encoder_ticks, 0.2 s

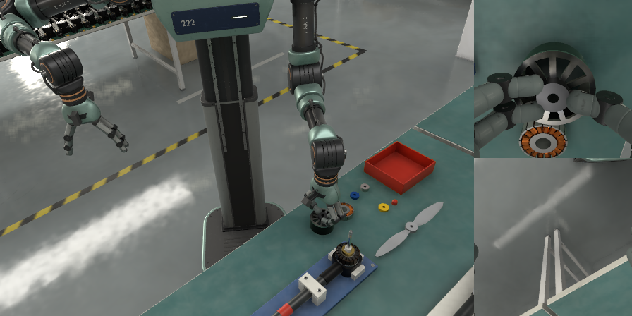R joints -19 80 136 69 -83 -45, 322 -353 294, 0 0 -100, 0 100 0, 126, tips 0 -75 146, 12 74 147, -12 74 147. L joints 0 0 87 0 -88 34, 417 241 39, 0 0 -100, -83 -56 0, 17, tips 0 19 129, 12 -15 131, -12 -14 131. Torso joints 889. Base. Camera 1121 46 868, -77 -3 -64, 4 99 -10
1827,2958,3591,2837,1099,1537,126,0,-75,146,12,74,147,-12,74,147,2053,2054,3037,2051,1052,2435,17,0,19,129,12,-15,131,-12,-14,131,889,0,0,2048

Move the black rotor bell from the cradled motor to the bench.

1829,2954,3591,2835,1095,1536,126,0,-75,146,12,74,147,-12,74,147,2054,2053,3034,2051,1056,2435,2,0,10,125,12,-6,126,-12,-6,127,889,0,0,2048
